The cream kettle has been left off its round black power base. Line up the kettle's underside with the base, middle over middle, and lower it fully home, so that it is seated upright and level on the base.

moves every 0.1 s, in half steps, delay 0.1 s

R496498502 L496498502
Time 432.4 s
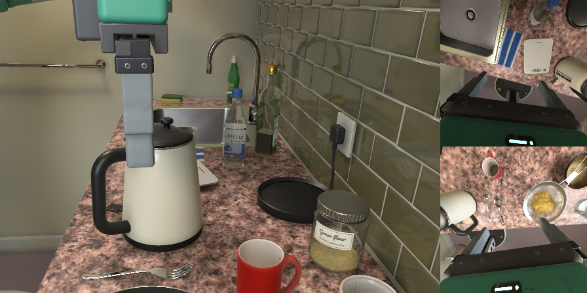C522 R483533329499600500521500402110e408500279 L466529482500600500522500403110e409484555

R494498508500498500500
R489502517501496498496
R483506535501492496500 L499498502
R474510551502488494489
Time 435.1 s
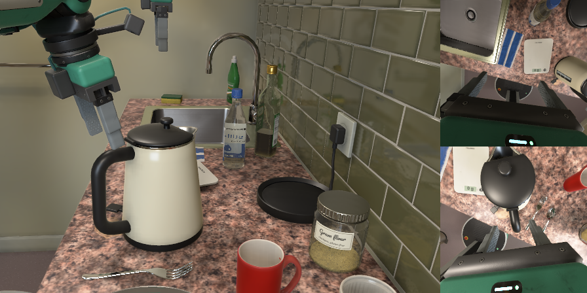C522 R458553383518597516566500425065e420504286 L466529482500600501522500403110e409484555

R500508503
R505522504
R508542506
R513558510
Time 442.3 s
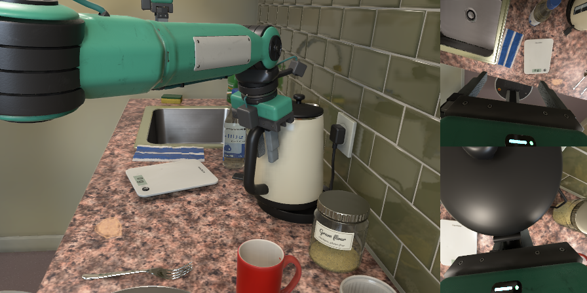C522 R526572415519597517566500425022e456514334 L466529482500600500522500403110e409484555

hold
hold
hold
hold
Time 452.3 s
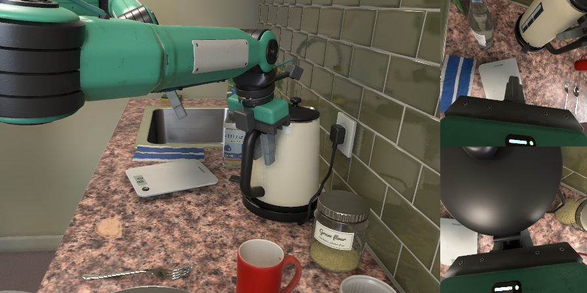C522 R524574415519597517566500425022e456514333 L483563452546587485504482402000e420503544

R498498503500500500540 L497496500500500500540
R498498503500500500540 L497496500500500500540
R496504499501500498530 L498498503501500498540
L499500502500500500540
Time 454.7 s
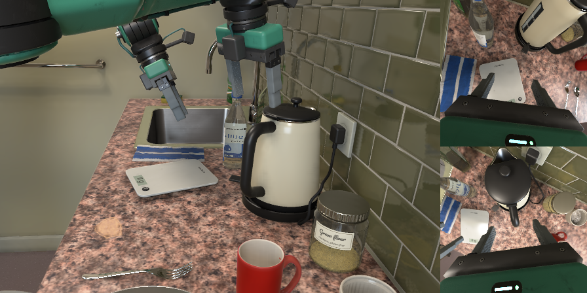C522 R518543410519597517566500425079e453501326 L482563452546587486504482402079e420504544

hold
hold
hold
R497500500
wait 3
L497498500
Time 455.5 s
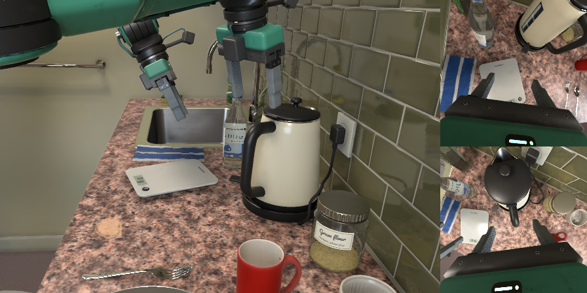C522 R518543410519597517566500425079e453501326 L482563452546587486504482402079e420503544

hold
hold
hold
hold
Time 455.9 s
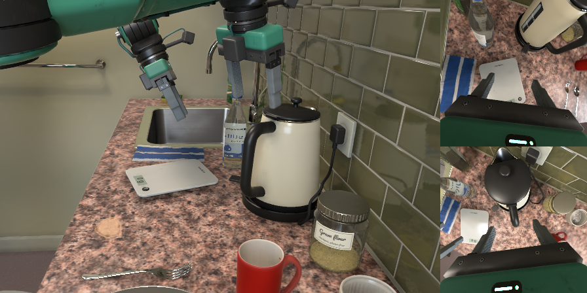C522 R518543410519597517566500425079e453501326 L482563452546587486504482402079e420503544

hold
hold
hold
hold
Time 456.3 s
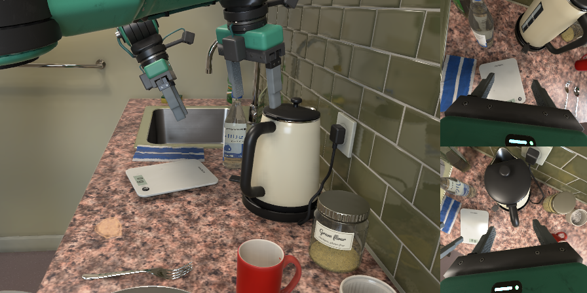C522 R518543410519597517566500425079e453501326 L482563452546587486504482402079e420503544

done
